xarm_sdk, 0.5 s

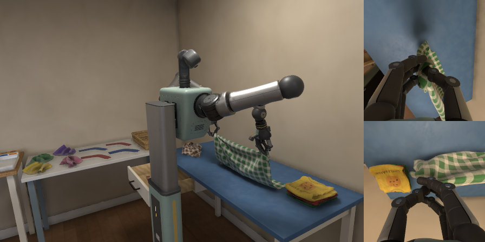R 415 -267 1090, 26 0 -97, 0 100 0, 0, tips 0 0 141, 23 -5 141, 0 15 149, -23 -6 142. L 415 205 1091, 26 0 -97, 88 -41 24, 0, tips 0 4 141, 23 -4 144, 0 -14 147, -23 -3 143. Base. Camera -647 -1148 1559, 49 84 -21, 86 -51 -5
right.set_servo_cartesian([415.5, -267.3, 1089.9, -179.8, 15.2, 179.9])
right.set_gripper_position(0)
right.move_thumb(0.0, 0.2, 141.4)
right.move_index(23.0, -5.4, 140.9)
right.move_middle(0.0, 14.8, 149.0)
right.move_ring(-23.0, -6.1, 141.6)
left.set_servo_cartesian([414.5, 204.9, 1091.3, 166.1, -6.3, 66.5])
left.set_gripper_position(1)
left.move_thumb(0.0, 4.1, 141.4)
left.move_index(23.0, -4.2, 144.1)
left.move_middle(0.0, -13.8, 147.3)
left.move_ring(-23.0, -3.1, 143.2)
base.move(0.0, 0.0, 0.0)

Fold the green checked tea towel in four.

right.set_servo_cartesian([359.3, -267.6, 1058.2, -179.8, 3.9, 179.9])
right.move_thumb(0.0, 14.6, 132.4)
right.move_index(23.0, -5.4, 140.8)
right.move_middle(0.0, -6.9, 140.1)
right.move_ring(-23.0, -5.6, 141.6)
left.set_servo_cartesian([359.0, 204.5, 1059.8, 176.5, -1.7, 65.8])
left.set_gripper_position(0)
left.move_thumb(0.0, -9.7, 133.1)
left.move_index(23.0, 2.6, 141.0)
left.move_middle(0.0, 2.8, 140.7)
left.move_ring(-23.0, 0.5, 141.2)
